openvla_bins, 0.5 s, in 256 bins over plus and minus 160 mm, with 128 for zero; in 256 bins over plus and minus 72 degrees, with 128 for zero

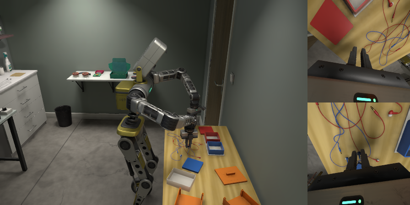R 240 300 1618, 1 91 42, 99 -6 11, 13. L 315 153 1841, 2 95 32, -82 20 -54, 13. Base. Camera 1801, -1 -91 -41

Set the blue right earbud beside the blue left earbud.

101 143 122 128 153 140 23 127 132 125 127 137 132 31 128 128 128
